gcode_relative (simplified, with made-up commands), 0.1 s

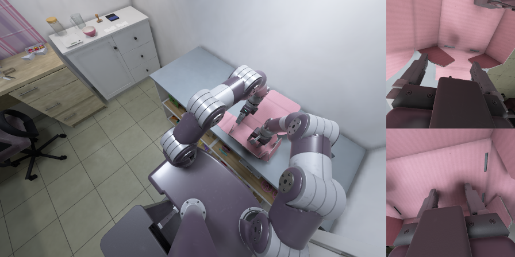R 466 -28 15, 0 0 -100, -1 -100 0, 59. L 518 124 87, -10 -1 -99, -99 0 10, 93. Base. Camera -17 43 794, 32 32 -89, 70 -71 0

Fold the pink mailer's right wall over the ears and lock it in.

T1 G91 G1 X0.0 Y0.0 Z0.0 A0.0 B0.0 C0.0 S59.3
T2 G91 G1 X-7.4 Y0.0 Z0.3 A0.1 B1.0 C0.0 S92.4
